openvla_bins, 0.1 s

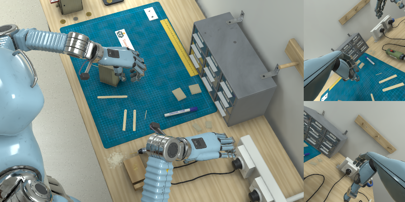R 167 159 1405, -3 53 85, 93 -30 22, 108, tips 16 23 126, 25 155 127, 7 155 127, -11 156 122, -28 156 103. L -80 -83 1593, -3 53 85, -99 12 -12, 14, tips 16 -72 127, 25 -102 127, 6 -103 127, -11 -104 122, -28 -107 106. Camera 1484, 3 -53 -85

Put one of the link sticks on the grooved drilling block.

128 128 128 128 128 128 255 128 128 128 128 128 128 128 128 128 128 128 128 128 128 128 129 136 131 128 129 131 28 128 128 128 128 128 128 128 128 128 128 128 128 128 128 128
